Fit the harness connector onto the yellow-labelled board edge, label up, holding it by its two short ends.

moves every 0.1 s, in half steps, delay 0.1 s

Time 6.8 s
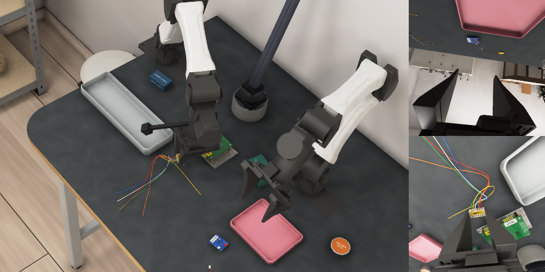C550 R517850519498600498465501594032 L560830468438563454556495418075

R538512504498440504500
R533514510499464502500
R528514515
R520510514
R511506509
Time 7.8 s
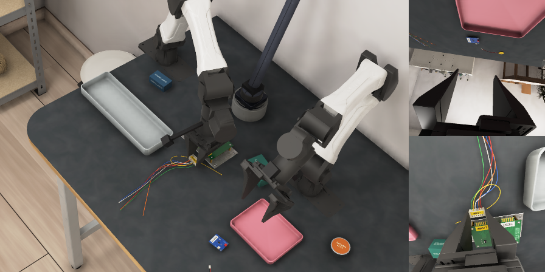C550 R526854522498600497435500576032 L560830468438563454556495418075

hold
R504498506500498500500
R508500512503498499500
R511502514503498499500
R512500512
R509500509
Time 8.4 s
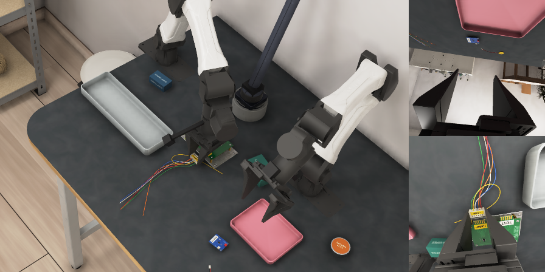C550 R527854523498600498434500575032 L560830468438563454556495418075

R506500505
hold
hold
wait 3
R502498501501500498500
R504498502503498499500
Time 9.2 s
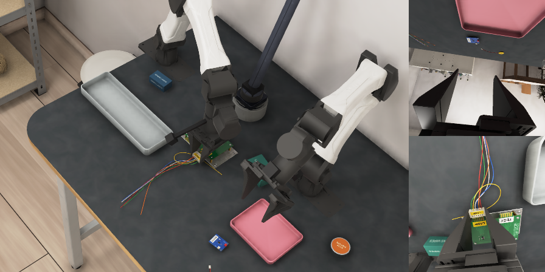C550 R529855525498600499434499575032 L560830468438563454556495418075

R505498502
R505500502
R506502505502500496500
R508504510504500495500
R511502514504500495500
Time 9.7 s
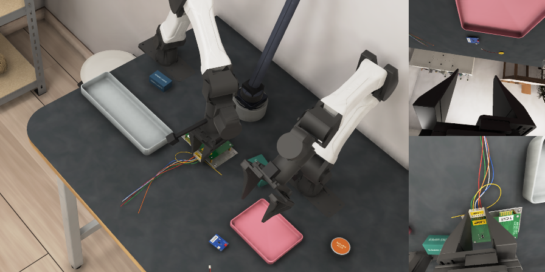C550 R530854525499600500433499574032 L560830468438563454556495418075

R514502517508500493500
R515504520510500492500
R519504522511500490500
R519504522
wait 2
R529508537518500484500
R541508554526500477500
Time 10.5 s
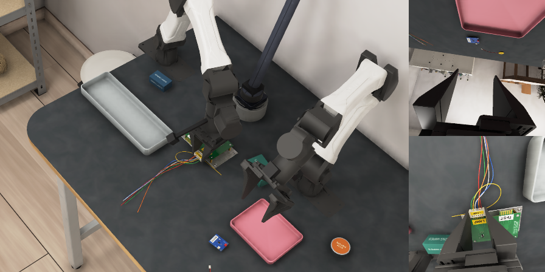C550 R530855526500600502433499574032 L560830468438563454556495418075

R556508569531500470500
R569508586538500465500
R581508603545500459500
R589506617554500454500
R597506630559500448500
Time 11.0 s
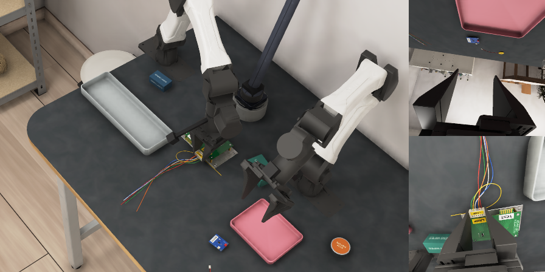C550 R531855527501600503433499574032 L560830468438563454556495418075

R603502637562502445500
R603504637565504444500
R604504639
R604504639565504444500
R599504635562504445500
R584506611554502454500
R568508588543502463500
R565510584541502464500
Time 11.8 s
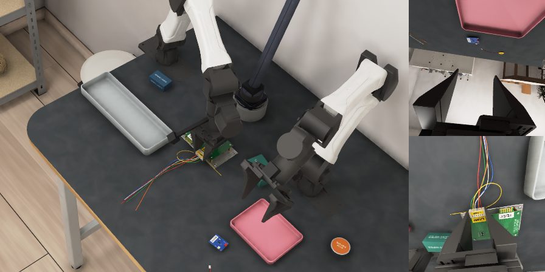C550 R532855528501600503433499574032 L560830468438563454556495418075

R567510585541500464500
R567510585541500464500
hold
R564510582538500465500
R551510563529500474500
R533510539518500484500
R514504513507500494500
R499500493497500501500
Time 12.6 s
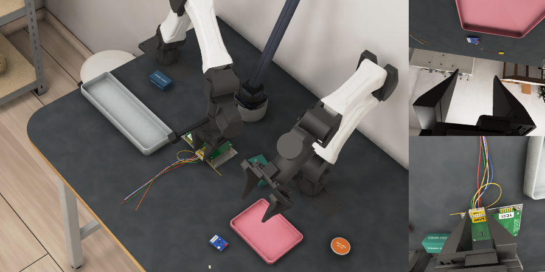C550 R531855527499600502433498574032 L560830468438563454556495418075

R489496482491500505500
R484494477490500508500
R487494476490500508500
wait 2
R498496490495498502500
R505500498498498499517
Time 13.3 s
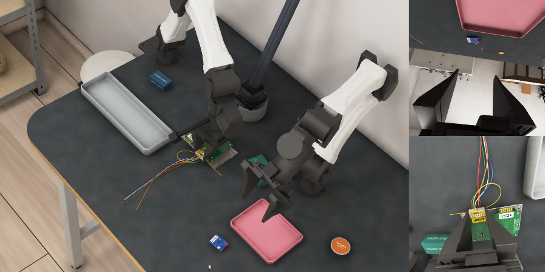C550 R530854526498600500434499575032 L560830468438563454556495418075

R504502500499498497500
hold
hold
R502496496497500501500
R495482491493500506500
R490466489490502508500
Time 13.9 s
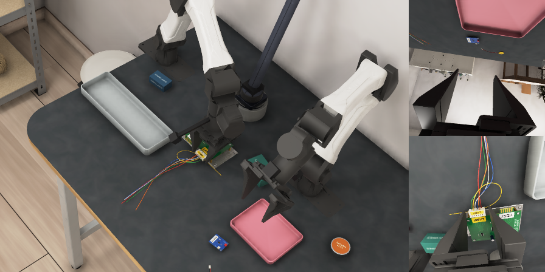C550 R531854526499600500433499574049 L560830468438563454556495418075

R493446501488500503500
R500434520486500496500
R500426535482500492500
R494428541481500489500
R493440541483500490500
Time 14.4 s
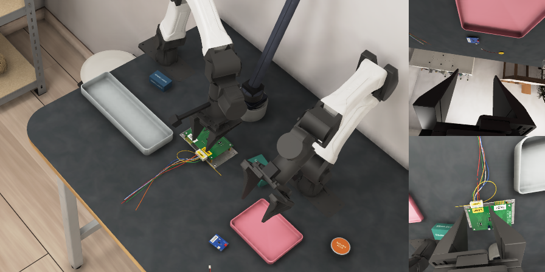C550 R530842528498599489433507574049 L560830468438563454556495418075

R496458533486500492500
R497476521
hold
hold
R499500502500500500500
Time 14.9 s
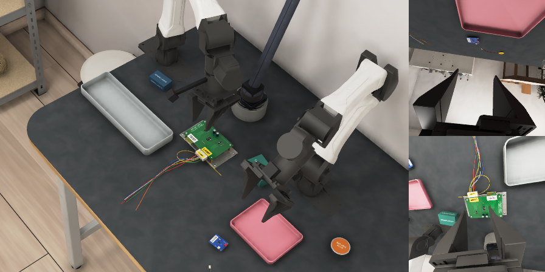C550 R529833534504598480434518573049 L560830468438563454556495418075

hold
hold
hold
hold
hold
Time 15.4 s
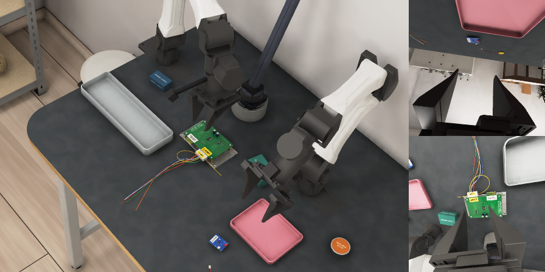C550 R529833535504598480434518573049 L560830468438563454556495418075

hold
hold
hold
hold
hold
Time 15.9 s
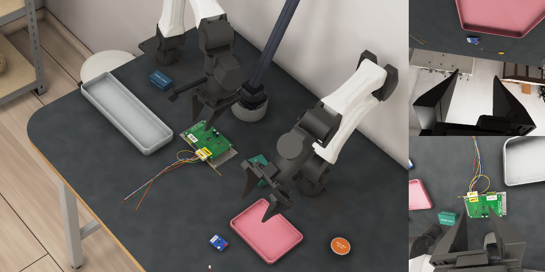C550 R529833535504598480434518573049 L560830468438563454556495418075

done
